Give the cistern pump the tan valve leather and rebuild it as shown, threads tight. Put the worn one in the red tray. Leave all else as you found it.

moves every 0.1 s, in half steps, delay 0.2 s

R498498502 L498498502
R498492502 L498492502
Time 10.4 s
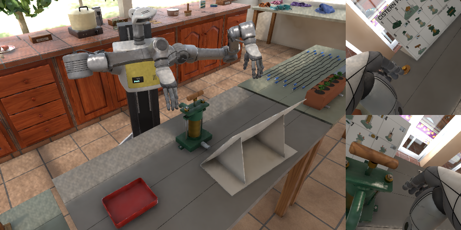C535 R494638475500600500529500404104t509490633i525612635m507613635r489613631e399596477 L603642553500600500471500596104t509510633i525388635m506387635r489387631e592649644

R498478502e502482500 L496478502e502480498
R496464500e502466500 L496462500e500464498
R496454502e502458498 L496454500e500454500
R496462502e502462498 L496460502e500460500
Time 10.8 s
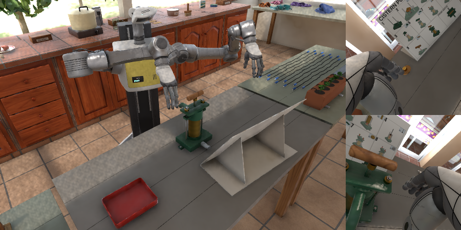C535 R494636475500600500529500404104t509490633i525612635m507613635r489613631e399594477 L603640553500600500471500596104t509510633i525388635m506387635r489387631e593647644

R498474502e504476500 L498474502e500474500
R498490500
hold
hold
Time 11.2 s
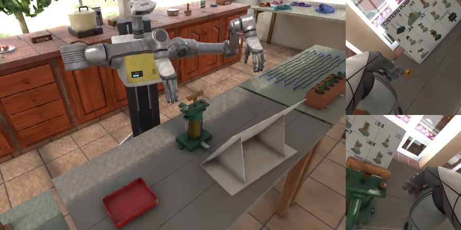C535 R494629476500600500529500404104t509490633i525612635m507613635r489613631e399586477 L603633554500600500471500596104t509510633i525388635m506387635r489387631e592639644

hold
hold
R496480502 L496470502
R498462502 L498440502
R498442502 L498412500
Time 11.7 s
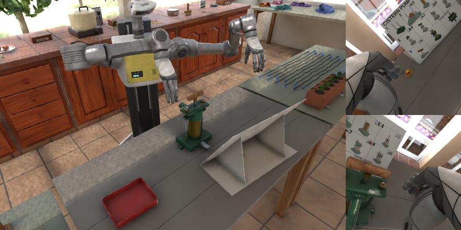C535 R494629475500600500529500404104t509490633i525612635m507613635r489613631e399586477 L603633554500600500471500596104t509510633i525388635m506387635r489387631e592639644

R496436502 L496402500
R496442500 L496408502
R496454500 L496428502
R498474502 L498458500
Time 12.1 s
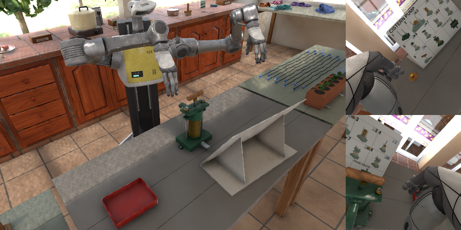C535 R494619476500600500529500404104t509490633i525612635m507613635r489613631e399581479 L603618553500600500471500596104t509510633i525388635m506387635r489387631e595628640

hold
L498498502
hold
R496498500
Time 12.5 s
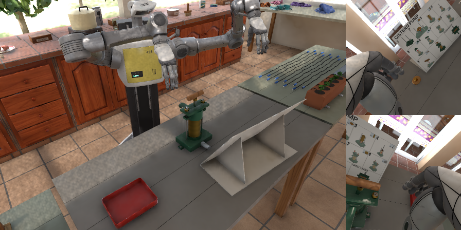C535 R494613476500600500529500404104t509490633i525612635m507613635r489613631e400578480 L603608553500600500471500596104t509510633i525388635m506387635r489387631e596621638

hold
L494496502
hold
hold
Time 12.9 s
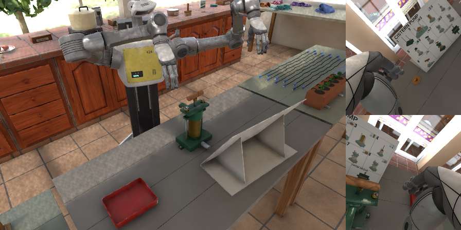C535 R494613475500600500529500404104t509490633i525612635m507613635r489613631e400578480 L603608553500600500471500596104t509510633i525388635m506387635r489387631e596621638

L496496502
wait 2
B500498503
B499493514
B498484531
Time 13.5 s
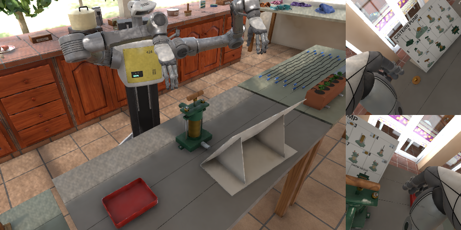C535 R494613475500600500529500404104t509490633i525612635m507613635r489613631e400578480 L603608554500600500471500596104t509510633i525388635m506387635r489387631e596621638

B497475547
B496469560
B496465568
B496463572
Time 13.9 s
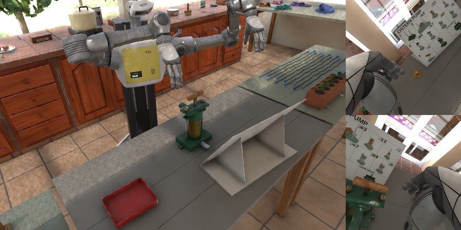C535 R499614479500600500537500407104t509490633i525612635m507613635r489613631e403578476 L601608565500600500463500593104t509510633i525388635m506387635r489387631e587621649

B496463570
B496467563
B497473552
B498482537
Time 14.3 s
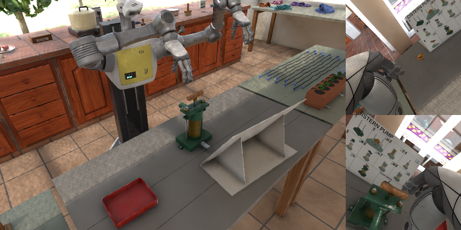C535 R508613489500600500554500416104t509490633i525612635m507613635r489613631e416578468 L591608594500600500446500584104t509510633i525388635m506387635r489387631e562621673

B498490519
hold
hold
hold
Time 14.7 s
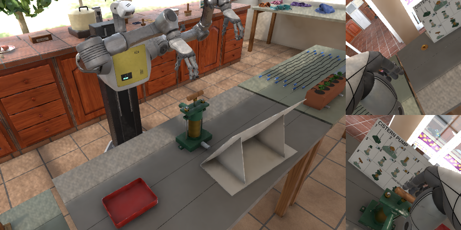C535 R512613495500600500563500423104t509490633i525612635m507613635r489613631e424578464 L583608609500600500437500577104t509510633i525388635m506387635r489387631e545621685

hold
R470498474500506500500
R448500448500512500500
R430500429500516500500
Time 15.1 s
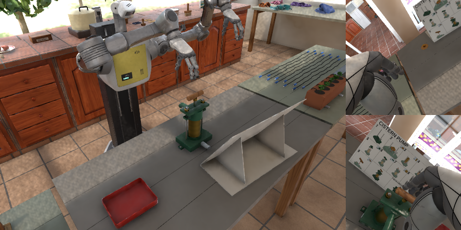C535 R512613496500600500563500423104t509490633i525612635m507613635r489613631e423578464 L583608609500600500436500577104t509510633i525388635m506387635r489387631e545621685

R426500425500518500500
R424500424500518500500
R424500424500518500500
R424500422500520500500e418506482
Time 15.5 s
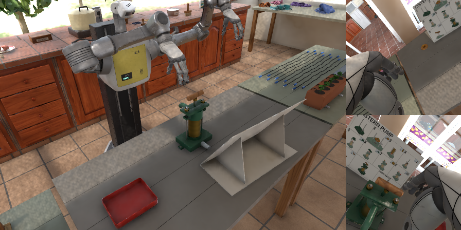C535 R500614483500600500555500416104t509490633i525612635m507613635r489613631e410580458 L583608609500600500437500577104t509510633i525388635m506387635r489387631e545621685

R424500422500520502500
R424500422500520502500
R424500424500518500500
R424500424498518500500
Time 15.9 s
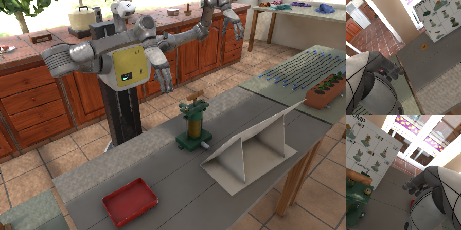C535 R485614467501600500543500410104t509490633i525612635m507613635r489613631e392582454 L583608609500600500437500577104t509510633i525388635m506387635r489387631e545621685

R422500422498518502500
R424500422500520502500
R424500424500518500500e430506507
R430500429498516500500
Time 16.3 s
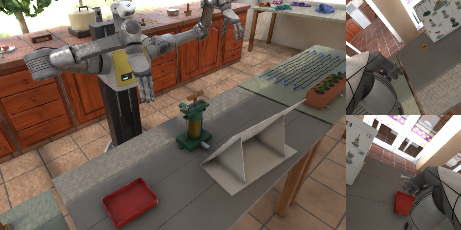C535 R469614451500600500531500405104t509490633i525612635m507613635r489613631e376585453 L583608609500600500437500577104t509510633i525388635m506387635r489387631e545621685

R439500440498514500500
R463500463500510500500
R485498487
hold
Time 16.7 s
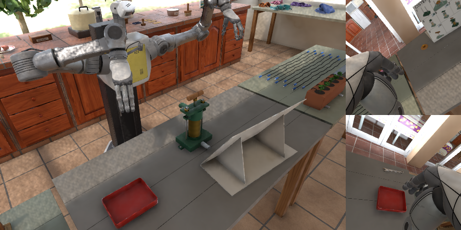C535 R455615436500600500519500402104t509490633i525612635m507613635r489613631e363586455 L583608609500600500437500577104t509510633i525388635m506387635r489387631e545621685

hold
hold
R496500500
R494500500
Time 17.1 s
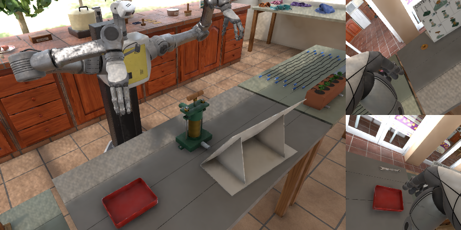C535 R454615435500600500518500402104t509490633i525612635m507613635r489613631e361587455 L583608609500600500437500577104t509510633i525388635m506387635r489387631e545621685

hold
R496498500
hold
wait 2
L498500496
